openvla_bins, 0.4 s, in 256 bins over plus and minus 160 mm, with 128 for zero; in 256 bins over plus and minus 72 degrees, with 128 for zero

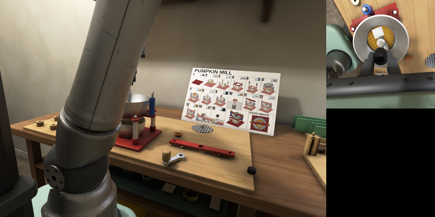R -120 -105 653, -4 96 26, 61 -18 77, 25. Base. Camera 1117, 5 -96 -26

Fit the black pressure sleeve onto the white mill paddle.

128 134 130 128 128 128 0 128 128 128
